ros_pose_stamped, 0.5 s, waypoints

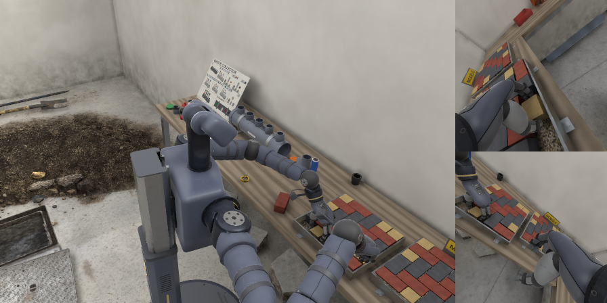R 410 -380 1011, 0 0 -100, 98 20 0, 55, tips 15 12 125, 24 82 125, 6 81 126, -10 40 66, -22 39 60. L 501 -112 824, 0 0 -100, -20 98 0, 47, tips 15 -15 125, 24 -77 126, 6 -77 126, -10 -43 56, -22 -41 51. Base. Camera -215 -871 1875, 32 76 -56, 93 -37 2
right_pose: {position: {x: 0.4097, y: -0.3797, z: 1.0113}, orientation: {x: -0.631, y: -0.776, z: -0.003, w: 0.000}}
right_gripper: {position: 0.0545}
right_thumb: {thumb_x: 0.0150, thumb_y: 0.0117, thumb_z: 0.1246}
right_index: {index_x: 0.0238, index_y: 0.0816, index_z: 0.1255}
right_middle: {middle_x: 0.0063, middle_y: 0.0809, middle_z: 0.1256}
right_ring: {ring_x: -0.0099, ring_y: 0.0399, ring_z: 0.0664}
right_little: {little_x: -0.0217, little_y: 0.0388, little_z: 0.0597}
left_pose: {position: {x: 0.5011, y: -0.1118, z: 0.8243}, orientation: {x: 0.103, y: -0.995, z: 0.002, w: 0.003}}
left_gripper: {position: 0.0472}
left_thumb: {thumb_x: 0.0148, thumb_y: -0.0145, thumb_z: 0.1246}
left_index: {index_x: 0.0237, index_y: -0.0767, index_z: 0.1256}
left_middle: {middle_x: 0.0064, middle_y: -0.0768, middle_z: 0.1257}
left_ring: {ring_x: -0.0099, ring_y: -0.0426, ring_z: 0.0559}
left_little: {little_x: -0.0217, little_y: -0.0414, little_z: 0.0508}
base: {forward: 0.0000, left: 0.0000, turn_left: 0.000}

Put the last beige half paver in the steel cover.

right_pose: {position: {x: 0.4099, y: -0.3798, z: 1.0112}, orientation: {x: -0.631, y: -0.776, z: -0.003, w: 0.001}}
right_gripper: {position: 0.0547}
right_thumb: {thumb_x: 0.0149, thumb_y: 0.0120, thumb_z: 0.1245}
right_index: {index_x: 0.0238, index_y: 0.0822, index_z: 0.1255}
right_middle: {middle_x: 0.0063, middle_y: 0.0815, middle_z: 0.1255}
right_ring: {ring_x: -0.0099, ring_y: 0.0398, ring_z: 0.0663}
right_little: {little_x: -0.0214, little_y: 0.0388, little_z: 0.0597}
left_pose: {position: {x: 0.5024, y: -0.1192, z: 0.8354}, orientation: {x: 0.101, y: -0.986, z: 0.133, w: -0.011}}
left_gripper: {position: 0.0559}
left_thumb: {thumb_x: 0.0155, thumb_y: -0.0111, thumb_z: 0.1246}
left_index: {index_x: 0.0237, index_y: -0.0817, index_z: 0.1256}
left_middle: {middle_x: 0.0063, middle_y: -0.0818, middle_z: 0.1257}
left_ring: {ring_x: -0.0099, ring_y: -0.0403, ring_z: 0.0622}
left_little: {little_x: -0.0216, little_y: -0.0397, little_z: 0.0556}
